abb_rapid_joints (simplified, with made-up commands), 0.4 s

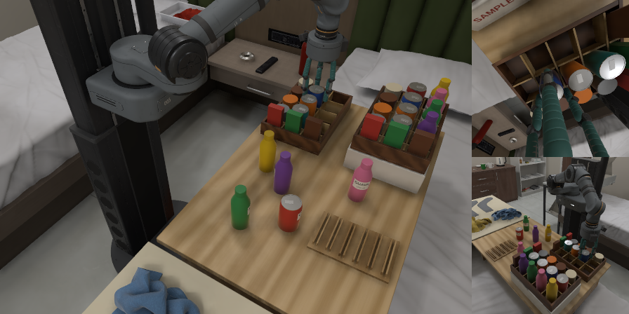R joints 10 -77 58 66 -17 64 31, 402 411 882, 0 1 -100, 31 -95 -1, 61. Torso joints 782. Base. Camera 719 -603 1562, -38 62 -69, 85 53 0
MoveAbsJ [10.2,-76.9,58.3,66.4,-17.2,64.3,31.1], v10, fine, tool0;
g_MoveTo 61.2;
Set_torso [782.5];
Set_base [0.0,0.0,0.0];

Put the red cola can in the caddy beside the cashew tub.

MoveAbsJ [10.3,-76.6,53.8,67.9,-18.4,67.9,29.8], v80, fine, tool0;
Set_base [0.0,-0.1,0.0];
